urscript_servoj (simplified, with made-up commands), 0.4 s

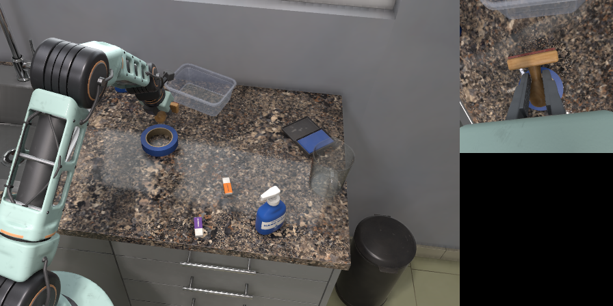R joints 14 43 7 93 -21 19 23, 714 -115 90, 43 -11 -90, -25 -97 0, 19. Torso joints 262. Camera -277 -407 1049, 66 6 -75, 12 -99 2
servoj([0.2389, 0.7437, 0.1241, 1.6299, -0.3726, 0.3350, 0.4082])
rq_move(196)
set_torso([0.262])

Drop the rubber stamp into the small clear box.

servoj([0.3389, 0.9833, 0.2654, 1.1269, -0.3505, 0.5833, 0.1797])
rq_move(225)
